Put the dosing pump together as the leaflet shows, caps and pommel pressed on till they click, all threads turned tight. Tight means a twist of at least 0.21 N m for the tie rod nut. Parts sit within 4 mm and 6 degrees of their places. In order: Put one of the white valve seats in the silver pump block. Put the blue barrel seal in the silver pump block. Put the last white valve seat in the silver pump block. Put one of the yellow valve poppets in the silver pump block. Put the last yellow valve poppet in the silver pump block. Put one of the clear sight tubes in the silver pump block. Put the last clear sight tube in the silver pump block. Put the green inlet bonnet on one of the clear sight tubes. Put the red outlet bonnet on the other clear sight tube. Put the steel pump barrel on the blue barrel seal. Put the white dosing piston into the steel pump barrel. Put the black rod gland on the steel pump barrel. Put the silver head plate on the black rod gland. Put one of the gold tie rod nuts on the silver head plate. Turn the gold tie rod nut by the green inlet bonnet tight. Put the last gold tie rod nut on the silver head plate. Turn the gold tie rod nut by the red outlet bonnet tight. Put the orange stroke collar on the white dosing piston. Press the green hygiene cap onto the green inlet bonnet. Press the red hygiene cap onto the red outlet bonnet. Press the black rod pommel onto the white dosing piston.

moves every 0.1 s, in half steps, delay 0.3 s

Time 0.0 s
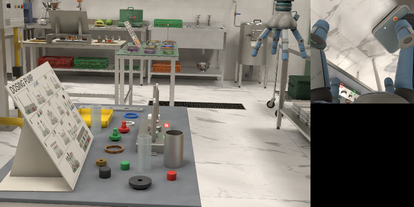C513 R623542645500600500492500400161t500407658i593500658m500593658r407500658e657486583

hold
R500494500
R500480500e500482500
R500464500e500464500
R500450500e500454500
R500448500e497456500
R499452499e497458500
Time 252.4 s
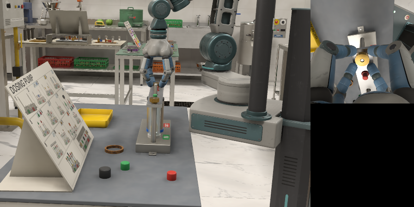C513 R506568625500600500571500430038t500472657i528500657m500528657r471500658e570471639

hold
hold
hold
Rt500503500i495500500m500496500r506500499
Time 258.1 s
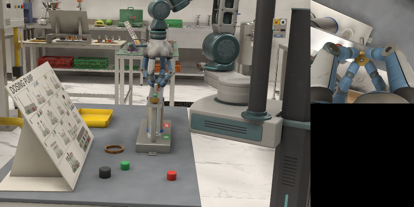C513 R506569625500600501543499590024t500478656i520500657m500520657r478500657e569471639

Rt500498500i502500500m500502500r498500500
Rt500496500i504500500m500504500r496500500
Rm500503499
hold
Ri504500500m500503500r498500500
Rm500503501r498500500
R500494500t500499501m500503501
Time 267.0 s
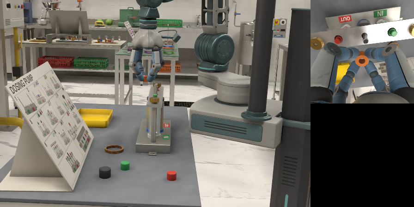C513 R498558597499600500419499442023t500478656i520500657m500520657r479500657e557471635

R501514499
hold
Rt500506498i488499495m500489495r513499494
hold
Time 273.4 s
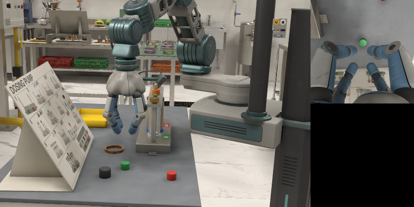C513 R483585526501600501426501433036t500473657i527500657m500527657r473500657e516491581

hold
R501504501
R500500500
hold
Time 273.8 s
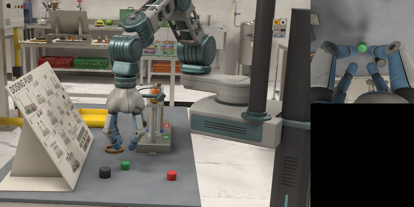C513 R483594527500600500426501433036t500473657i527500657m500527657r473500657e515493580

hold
R500508500
R500520500
R500534500
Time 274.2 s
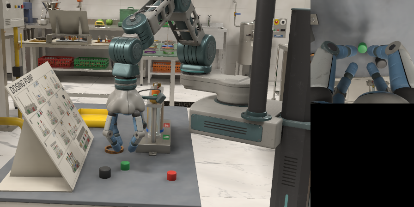C513 R483594527500600500426500433036t500473657i527500657m500527657r473500657e515493580

R500540500
R500542500499502501500
R500540500
R500530500
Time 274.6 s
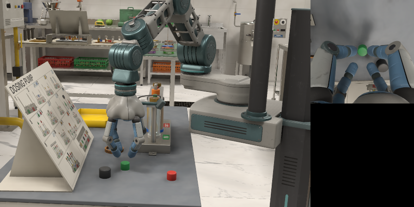C513 R483599526500600500426500433036t500473657i527500657m500527657r473500657e514494578

R500520500
R500510500
hold
hold
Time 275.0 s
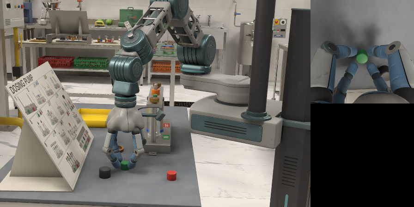C513 R483607526500600500425500434036t500473657i527500657m500527657r473500657e513498575

Rt500505500i495500500m500495500r505500500
hold
Rm500495500
Rt500505500i495500500m500495500r505500500
Rt500505500i495500500m500495500r505500500
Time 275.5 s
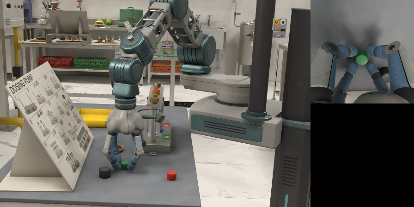C513 R483608526500600500425500434029t500476657i524500657m500524657r476500657e513499575

Rt500505500i495500500m500495500r505500500
Rt500504498i493500497m500493497r507500497
Rt500513492i479500488m500479488r521500488
Rt500521486i468500478m500467477r532500478
Rt500523486i466500476m500465476r534500476
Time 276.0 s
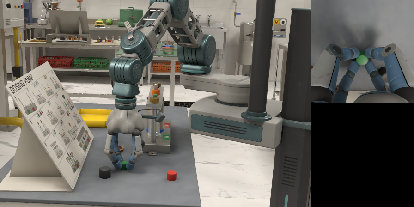C513 R483607526500600500425500434022t500480658i521500658m500521658r479500658e513498575

Rt500522487
Rt500521488r533500477
Ri467500478
hold
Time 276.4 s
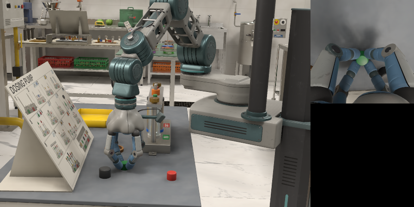C513 R483608526500600500425500434019t500481656i519500657m500519657r481500657e513499575

hold
R500488500
R500474500
R501458501
R501444501
R500426500e516474523
R501414501e517474527
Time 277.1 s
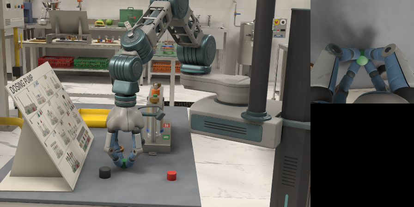C513 R483604526500600500425499434019t500481656i519500657m500519657r481500657e514496577

R504404510
R509402522
R516408540
R526420560
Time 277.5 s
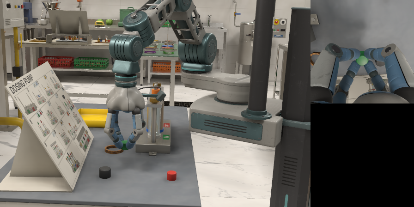C513 R483588527499600499425499434019t500481656i519500657m500519657r481500657e518489583

R533436576
R537452586
R539464592
R539470595
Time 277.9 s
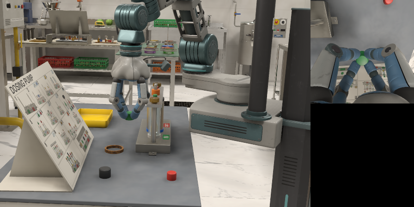C513 R487569536499600499425499434019t500481656i519500657m500519657r481500657e526480597

R541472596
R539474595
R537476589
R534482580
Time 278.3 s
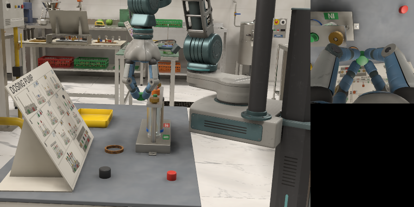C513 R494562553499600499425499434019t500481656i519500657m500519657r481500657e535475610

R525502562
R516522540
R506530519
R503526506
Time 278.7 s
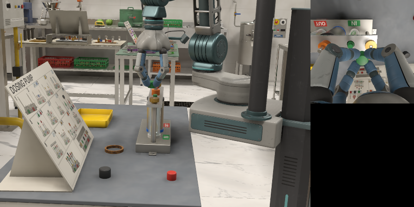C513 R502557574499600499425499434019t500481656i519500657m500519657r481500657e549471628

R501514501
R500504500t500520489i467500477m500466476
hold
hold
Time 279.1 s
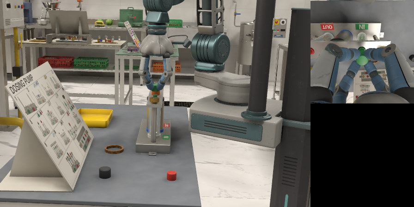C513 R504562578500600500425500434019t500481656i519500657m500519657r481500657e549471628

R499502499
R499504499
R497506500
R499508501
R501510501
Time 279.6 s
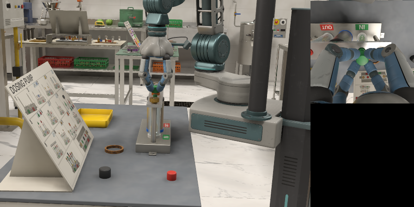C513 R504563577500600500425500434019t500481656i519500657m500519657r481500657e549471628

R501512501
R500512500
R500510500
R500510500
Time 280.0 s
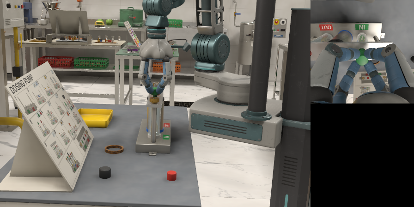C513 R504565578500600500425500434019t500481656i519500657m500519657r481500657e549471627

R500510500
R500512500
R500512500
R500512500
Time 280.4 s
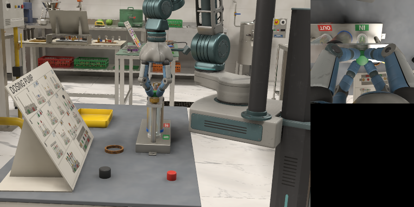C513 R504567578500600500425500434019t500481656i519500657m500519657r481500657e548472626

R500512500
hold
hold
R500506500
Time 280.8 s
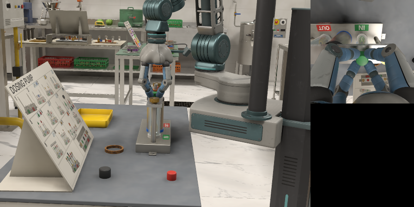C513 R504568577499600499425499434019t500481656i519500656m500519657r481500657e548472626

R500502500t500515493i474500485m500474484r527500484
R499500499t500505498i491500496m500490496r510500496
Rt500499500i501500500m500501500r499500500
R500502500t500497500i503500500m500503500r497500500
Rt500497499i503500499m500503499r497500499
hold
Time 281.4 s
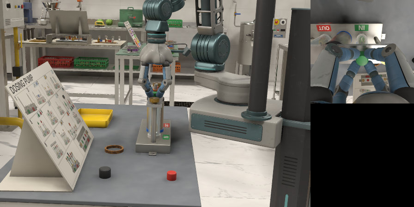C513 R504568577500600500425499434021t500480657i520500657m500520657r480500657e548472626

hold
Rt500499500i501500500m500501500r499500500
R500498500t500498501i503500501m500503501r497500501
R500488500t500497501i504500501m500504501r497500501
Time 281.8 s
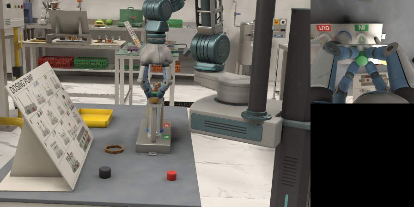C513 R504568577500600500425500434027t500477656i522500656m500522656r477500657e548472626

R500474500t500497501r497500501
R502458496t500498501
R503450486m500502500r498500500
R507462458
R511484430
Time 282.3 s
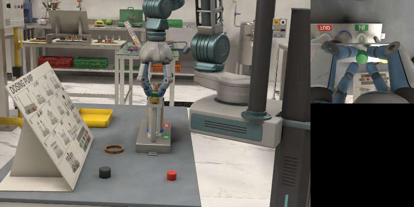C513 R504564577500600500425499434034t500474657i526500657m500526657r474500657e549471627

R514508410
R517524402500498500500e465514434
R519532400
R519532400
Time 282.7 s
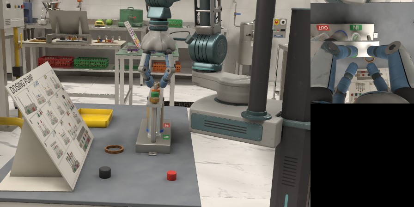C513 R505558567500600500425500434036t500473657i527500657m500528657r473500657e544472622

R518532399
R516532400
R516532400
R516532400
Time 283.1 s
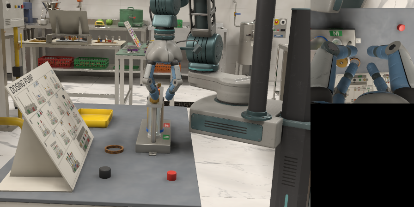C513 R509564545500600501426500433036t500473657i527500657m500528657r472500657e537476605

R516540403
R516548411
R512562431
R507572455
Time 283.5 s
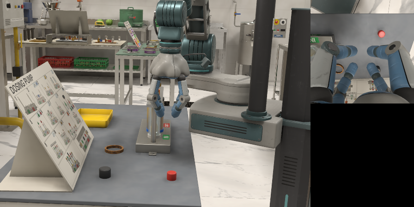C513 R513570526500600501426500433036t500473657i527500657m500528657r472500657e532480591

R504572477
R500562494
R499546501
R500530503500500500500
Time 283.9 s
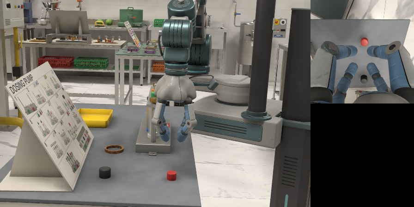C513 R516585511500600501426500433036t500473657i527500657m500528657r472500657e529489573

R499516501
hold
hold
R501498501
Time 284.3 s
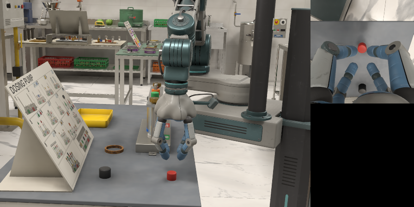C513 R516594510500600501426500433036t500473657i527500657m500528657r472500657e529492570

hold
hold
R500510500
R500520500
